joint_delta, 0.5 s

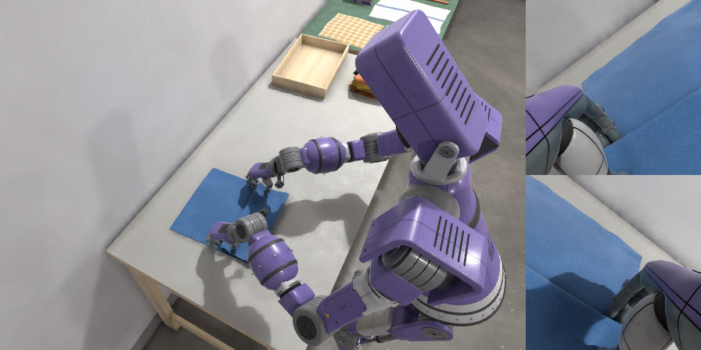R joints 46 26 -43 95 11 -70 45, 526 -117 21, 0 0 -100, 100 -1 0, 36, tips 15 22 124, 21 72 125, 4 73 125, -12 72 121. L joints 40 20 -32 95 8 -71 33, 527 128 20, -1 0 -100, -100 1 1, 35, tips 15 -22 124, 21 -72 125, 4 -72 125, -13 -72 121. Torso joints 483. Base. Camera 167 597 1091, 27 -56 -78, -90 -43 0

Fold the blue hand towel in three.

R500500500500500500500487t500506500i500493500m500493500r500493500 L500500500500500501500484t500492500i500507500m500509500r501509500 B500500500
